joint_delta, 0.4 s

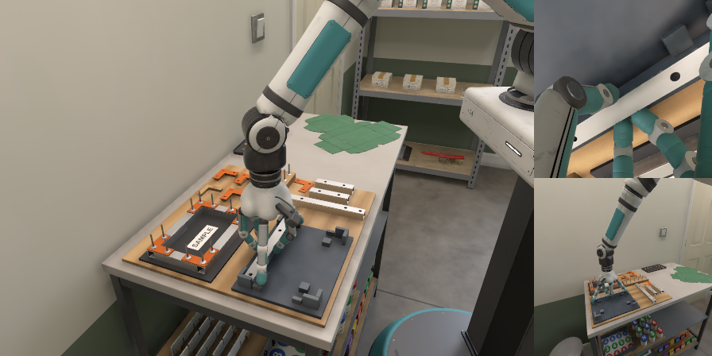R joints -14 49 94 2 37 36, 608 146 41, 0 1 -100, 92 -38 -1, 19, tips 0 -19 147, 100 -33 140, 9 14 146, -10 14 146, -100 -33 140. Torso joints 775. Base. Camera 576 779 560, 4 -87 -50, -100 -3 -3

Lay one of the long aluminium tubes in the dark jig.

R500498500500502500511t500494499i504499497m505507500r495506500l496499497 B500500500
